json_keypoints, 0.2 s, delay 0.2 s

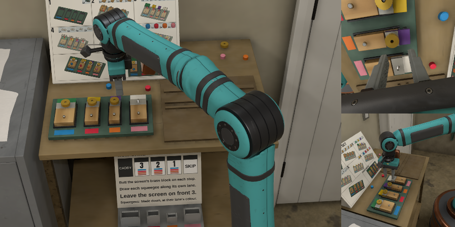R 676 159 91, 1 -3 -100, 97 -24 2, 34. Camera -591 485 1211, 68 -26 -69, -37 -93 -1
{"arm": {"points": [674.1, 162.6, 211.2, 649.4, 165.8, 90.7, 702.2, 152.8, 91.8]}}

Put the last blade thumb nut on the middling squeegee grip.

{"arm": {"points": [675.4, 128.9, 228.2, 661.9, 100.7, 109.2, 704.5, 134.6, 108.8]}}
